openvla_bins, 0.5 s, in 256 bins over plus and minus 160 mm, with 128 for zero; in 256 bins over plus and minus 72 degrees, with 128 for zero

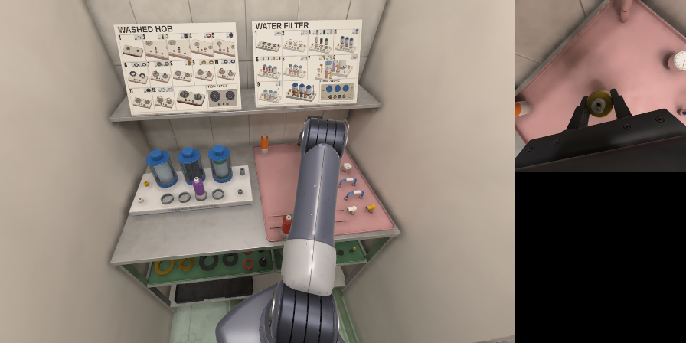R 255 -97 1009, 16 37 91, 93 26 -26, 39. Base. Camera 738, 0 -71 -70

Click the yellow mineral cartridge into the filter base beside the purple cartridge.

62 136 73 126 128 128 67 128 128 128
